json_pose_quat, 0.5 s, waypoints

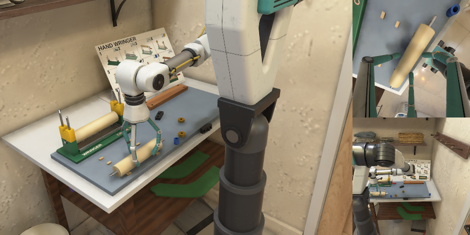R 375 9 49, 0 0 -100, -100 -1 0, 71, tips 0 -42 200, 37 21 199, -36 21 200. Base. Camera -306 624 706, 56 -67 -49, -77 -63 -3
{"arm": {"position": [0.375, 0.009, 0.049], "rotation": [0.002, 0.711, -0.704, 0.001], "gripper": 0.071, "thumb": [0.000, -0.042, 0.200], "index": [0.037, 0.021, 0.199], "middle": [-0.036, 0.021, 0.200]}, "base": [0.000, 0.000, 0.000]}

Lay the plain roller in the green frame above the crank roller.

{"arm": {"position": [0.374, 0.009, 0.041], "rotation": [0.001, 0.711, -0.703, 0.001], "gripper": 0.064, "thumb": [0.000, -0.036, 0.200], "index": [0.032, 0.018, 0.199], "middle": [-0.032, 0.018, 0.200]}}
